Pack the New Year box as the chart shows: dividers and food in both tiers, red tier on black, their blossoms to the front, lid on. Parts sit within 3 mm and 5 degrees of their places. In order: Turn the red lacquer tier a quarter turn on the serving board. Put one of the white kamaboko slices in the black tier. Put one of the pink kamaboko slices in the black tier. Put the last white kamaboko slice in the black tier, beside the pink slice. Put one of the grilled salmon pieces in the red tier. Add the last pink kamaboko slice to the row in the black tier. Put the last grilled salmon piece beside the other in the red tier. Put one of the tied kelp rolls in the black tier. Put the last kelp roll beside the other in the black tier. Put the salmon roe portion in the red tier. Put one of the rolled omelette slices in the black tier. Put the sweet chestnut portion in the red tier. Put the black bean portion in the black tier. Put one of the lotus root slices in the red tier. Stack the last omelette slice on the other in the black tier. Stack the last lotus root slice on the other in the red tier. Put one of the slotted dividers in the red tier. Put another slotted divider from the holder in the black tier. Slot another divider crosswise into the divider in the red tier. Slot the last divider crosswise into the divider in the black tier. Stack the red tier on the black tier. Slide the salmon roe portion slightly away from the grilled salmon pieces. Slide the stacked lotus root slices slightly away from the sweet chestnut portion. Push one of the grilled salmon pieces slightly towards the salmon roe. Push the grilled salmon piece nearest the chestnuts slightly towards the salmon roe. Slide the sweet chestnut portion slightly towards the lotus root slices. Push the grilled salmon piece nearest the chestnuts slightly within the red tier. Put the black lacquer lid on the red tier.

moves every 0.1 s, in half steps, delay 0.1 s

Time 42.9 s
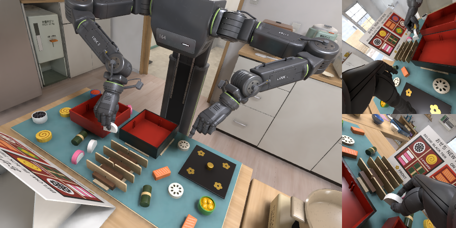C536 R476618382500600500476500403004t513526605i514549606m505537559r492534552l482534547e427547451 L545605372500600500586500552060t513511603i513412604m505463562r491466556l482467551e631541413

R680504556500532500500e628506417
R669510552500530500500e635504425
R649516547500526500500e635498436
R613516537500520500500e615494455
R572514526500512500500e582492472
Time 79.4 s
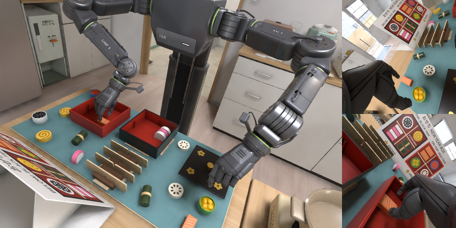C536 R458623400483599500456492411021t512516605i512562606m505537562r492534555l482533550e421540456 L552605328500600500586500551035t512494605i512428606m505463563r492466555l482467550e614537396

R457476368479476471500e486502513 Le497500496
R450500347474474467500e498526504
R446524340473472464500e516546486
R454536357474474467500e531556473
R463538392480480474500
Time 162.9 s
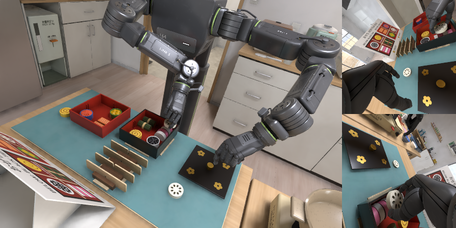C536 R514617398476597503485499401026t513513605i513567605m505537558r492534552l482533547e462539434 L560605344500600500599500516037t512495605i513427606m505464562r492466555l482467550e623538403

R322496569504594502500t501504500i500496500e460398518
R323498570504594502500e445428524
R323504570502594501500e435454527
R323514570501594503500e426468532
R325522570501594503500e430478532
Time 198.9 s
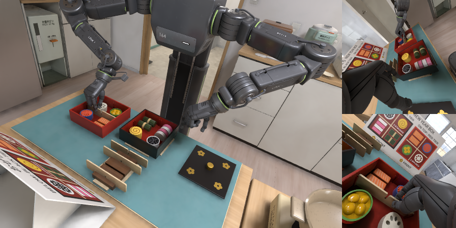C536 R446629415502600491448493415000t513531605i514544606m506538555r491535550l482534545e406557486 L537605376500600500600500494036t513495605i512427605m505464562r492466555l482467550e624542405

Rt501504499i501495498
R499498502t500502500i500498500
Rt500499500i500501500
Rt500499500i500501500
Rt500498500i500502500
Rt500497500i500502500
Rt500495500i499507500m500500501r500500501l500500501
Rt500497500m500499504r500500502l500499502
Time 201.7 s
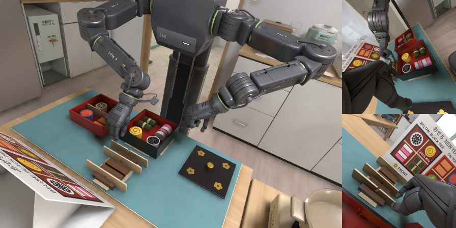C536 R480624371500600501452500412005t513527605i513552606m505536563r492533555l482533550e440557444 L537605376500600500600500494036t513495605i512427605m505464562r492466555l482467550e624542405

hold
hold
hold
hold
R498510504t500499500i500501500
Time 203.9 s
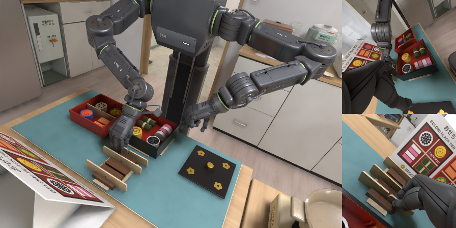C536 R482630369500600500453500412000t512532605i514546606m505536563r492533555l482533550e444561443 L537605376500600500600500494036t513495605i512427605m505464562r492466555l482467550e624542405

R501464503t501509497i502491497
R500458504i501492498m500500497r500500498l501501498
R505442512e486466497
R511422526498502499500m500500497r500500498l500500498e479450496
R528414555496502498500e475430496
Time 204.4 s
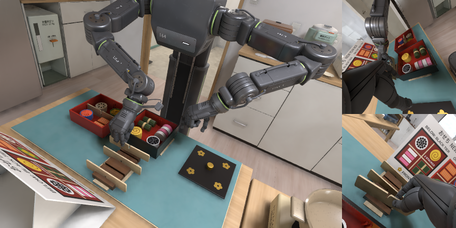C536 R483622369500600499453499412000t512533604i514545606m505536558r492534552l482534547e442556443 L537605376500600500600500494036t513495605i512427605m505464562r492466555l482467550e624542405

R545428588495504497500e478412495
R558454615493504496500t501508498m500501499r500501499l500501499e494408490
R563484628493506496500e515414483
R558506619495506497500e530434481
R546520595e539454480
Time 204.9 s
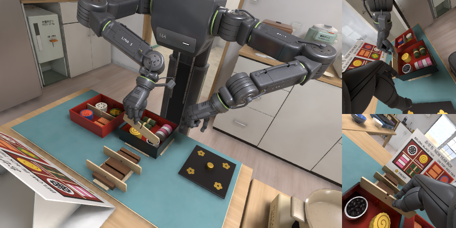C536 R493611387502600494450495413000t512533605i514545606m506537556r492534550l482534545e441539441 L537605376500600500600500494036t513495605i512427605m505464562r492466555l482467550e624543405

R528520564498504499500e533468483
Le496496495
R505506516
hold
hold
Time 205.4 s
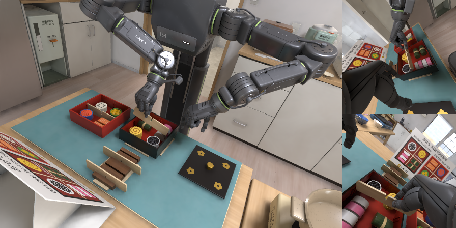C536 R498614397502600492448494414000t512533605i514545606m506537556r492535550l482534545e445536439 L537605376500600500600500494036t513495605i512427605m505464562r492466555l482467550e624542405

hold
R500512504496504491500e500500500
R498524504491506482500e497498501
R498526504491506482500e497502501 Le498504499
R495518504
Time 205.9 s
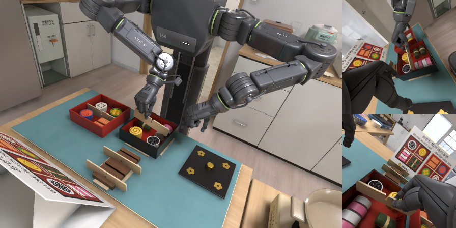C536 R498617397509599489446495416000t512533605i514545606m506537556r492535550l482534545e444536439 L537605376500600500600500494036t513495605i512427605m505464562r492466555l482467550e624542405

R495510504
R495504504
R495502504
R498502504
R499502502
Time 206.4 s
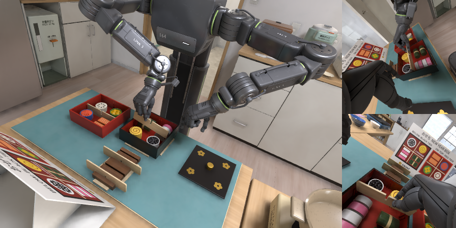C536 R497619398511599488446496416000t512533605i514545606m506537556r492535550l482534545e444536440 L537605376500600500600500494036t513495605i512427605m505464562r492466555l482467550e624542405

hold
hold
R501500503
hold
hold
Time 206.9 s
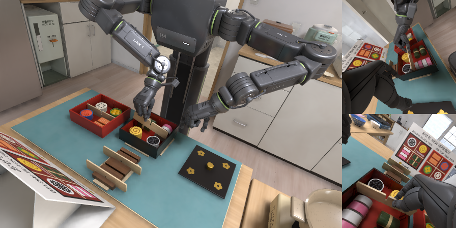C536 R498619398510599488446496416000t512533605i514545606m506537556r492535550l482534545e444537439 L537605376500600500600500494036t513495605i512427605m505464562r492466555l482467550e624542405

R501494503
R502490501
R502486501
R499484502
R499480502
R498480504
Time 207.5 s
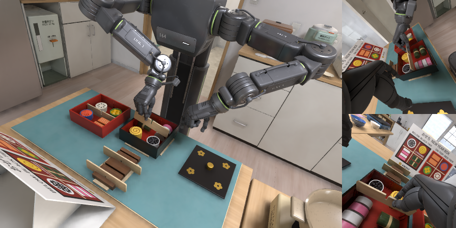C536 R498617398510599488446496416000t512533605i514545606m506537556r492535550l482534545e444535440 L537605376500600500600500494036t513495605i512427605m505464562r492466555l482467550e624542405

R499490502
R499500502
R499500502
R499494502
hold
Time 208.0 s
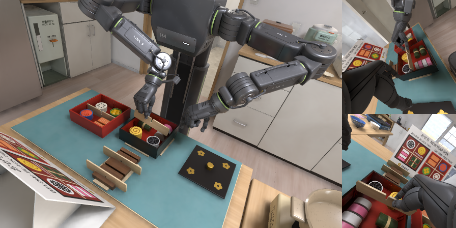C536 R498616398510599488446496416000t512533605i514545606m506537556r492535550l482534545e443535440 L537605376500600500600500494036t513495605i512427605m505464562r492466555l482467550e624542405

hold
R501496503
hold
Rt502509497r500501499
hold
R499504502
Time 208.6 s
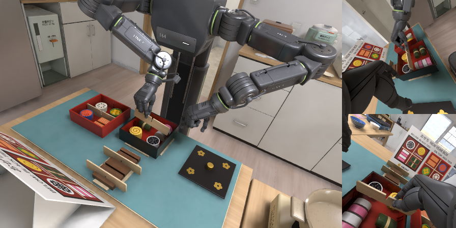C536 R498615398510599488445496416000t513533605i514545606m506537556r492535550l482534545e443534440 L537605376500600500600500494036t513495605i512427605m505464562r492466555l482467550e624542405

R502514501497502501500e512508495
R502520501
R501518503
R495510504
R493506505
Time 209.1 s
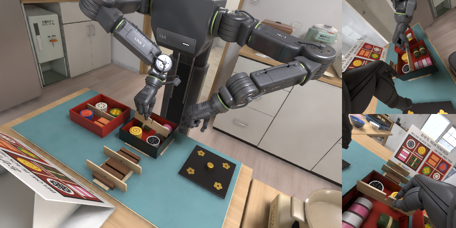C536 R498618397510599487445495417000t513533605i514545606m506537556r492535549l482534545e445536439 L537605376500600500600500494036t513495605i512427605m505464562r492466555l482467550e624543405

R493504505
hold
R499502502
R501502503
hold
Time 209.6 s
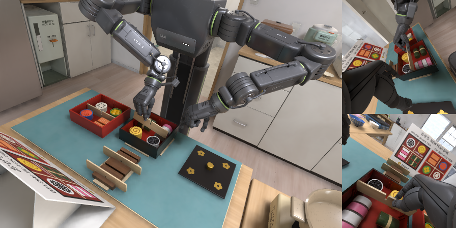C536 R497619398510599487445495417000t513533605i514545606m506537556r492535549l482534545e444537439 L537605376500600500600500494036t513495605i512427605m505464562r492466555l482467550e624543405

R501500503
hold
hold
R499494502
R502490501
R502486501
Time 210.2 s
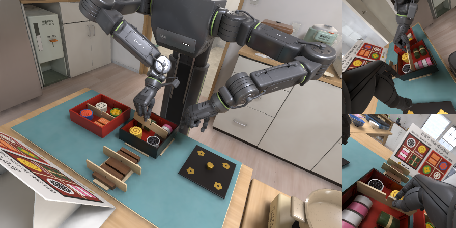C536 R498619398510599487445495417000t513533605i514545606m506537556r492535549l482534545e444537439 L537605376500600500600500494036t513495605i512427605m505464562r492466555l482467550e624543405

R501484503
R499484502
R499486502
hold
R501498503
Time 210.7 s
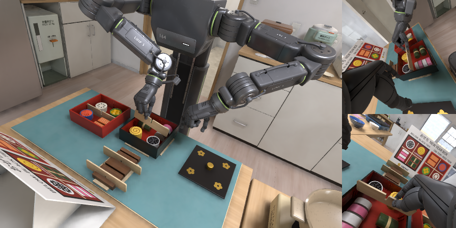C536 R498616397510599487445495417000t513533605i514545606m506537556r492535549l482534545e444535440 L537605376500600500600500494036t513495605i512427605m505464562r492466555l482467550e624543405

R499496502500498500500
R499492502
hold
hold
hold
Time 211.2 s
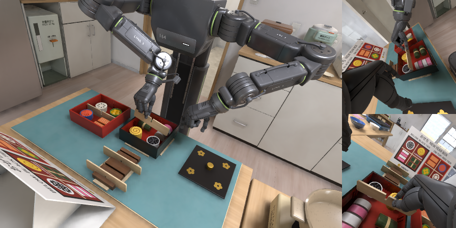C536 R498615397510599487446495416000t513533605i514545606m506537556r492535549l482534545e443534440 L537605376500600500600500494036t513495605i512427605m505464562r492466555l482467550e624543405

hold
R502508501
R504518502497498501500e507510495
R503520504e510510494 Le497494496
R500516504
R495510506
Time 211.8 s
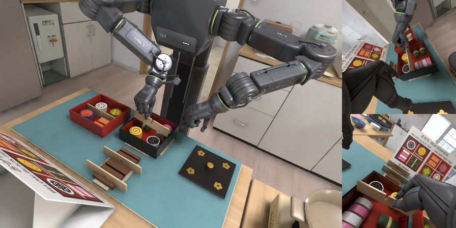C536 R498617397510599486446494416000t513533605i514545606m506537556r492535549l482534545e445536439 L537605376500600500600500494036t513495605i512427605m505464562r492466555l482467550e624542405

R493502505
R493502505
hold
R499502502
hold
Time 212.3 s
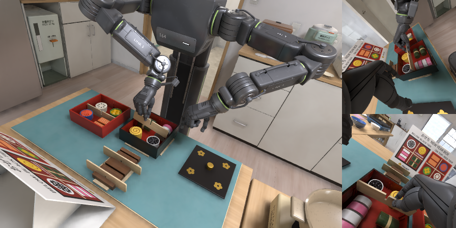C536 R497619398510599486446494416000t513533605i514545606m506537556r492535549l482534545e444536439 L537605376500600500600500494036t513495605i512427605m505464562r492466555l482467550e624542405

hold
R501500503
hold
hold
R501496503
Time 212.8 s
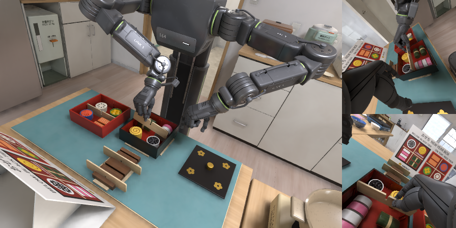C536 R498619398510599486446494416000t513533605i514545606m506537556r492535549l482534545e444537439 L537605376500600500600500494036t513495605i512427605m505464562r492466555l482467550e624542405

R502490501
R502486501
R499482502
R499482502
R499486502
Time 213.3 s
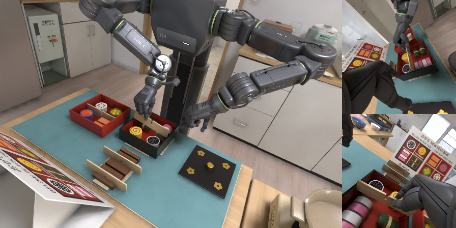C536 R498617398510599486446494416000t513533605i514545606m506537556r492535549l482534545e444535439 L537605376500600500600500494036t513495605i512427605m505464562r492466555l482467550e624542405

hold
R501498503
R501498503
R499494502
hold
hold
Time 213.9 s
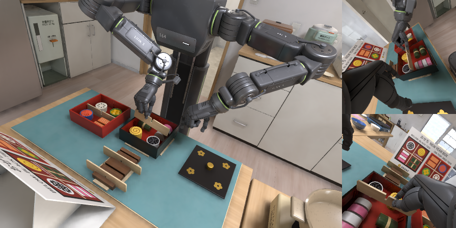C536 R498615397510599486446494416000t513533605i514545606m506537556r492535549l482534545e444534440 L537605376500600500600500494036t513495605i512427605m505464562r492466555l482467550e624542405

hold
hold
R502508501
R504516500
R504518502
R501514503
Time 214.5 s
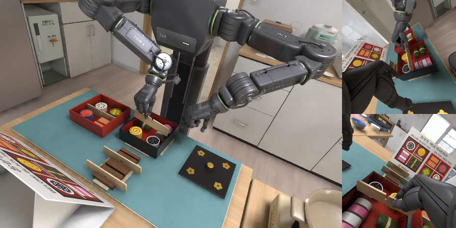C536 R498617397510599486446494416000t513533605i514545606m506537556r492535549l482534545e444536439 L537605376500600500600500494036t513495605i512427605m505464562r492466555l482467550e624542405

R495508506
R492504507
R492504507e497494501
R495504504e500498500
hold
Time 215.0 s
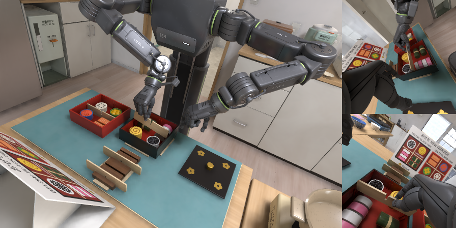C536 R497618398510599486446494416000t513533605i514545606m506537556r492535549l482534545e444536439 L537605376500600500600500494036t513495605i512427605m505464562r492466555l482467550e624542405

R502502501
hold
hold
hold
R499494502
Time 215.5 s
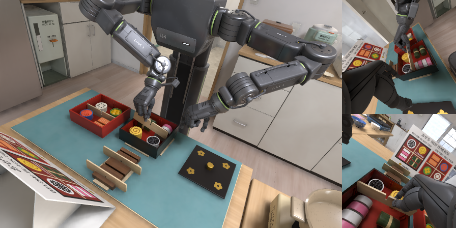C536 R498619398510599486446494416000t513533605i514545606m506537556r492535549l482534545e444537439 L537605376500600500600500494036t513495605i512427605m505464562r492466555l482467550e624542405

R501490503
R501486503
R501484503
R499480502
R499480502
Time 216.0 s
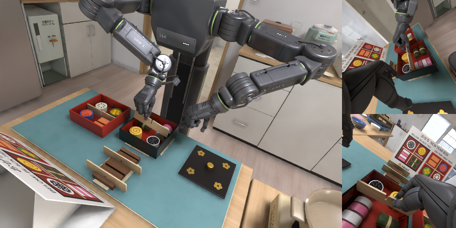C536 R498617398510599486446494416000t513533605i514545606m506537556r492535549l482534545e444535439 L537605376500600500600500494036t513495605i512427605m505464562r492466555l482467550e624542405

R499490502
R500502500500498500500
R499502502
R499496502
R498492504
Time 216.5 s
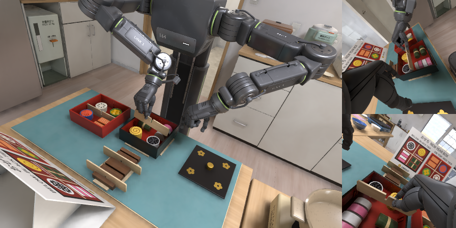C536 R498616397510599487447494415000t513533605i514545606m506537556r492535549l482534545e443535440 L537605376500600500600500494036t513495605i512427605m505464562r492466555l482467550e624542405

hold
hold
hold
R504508500
R507516499500502500500e515508492
R507518499
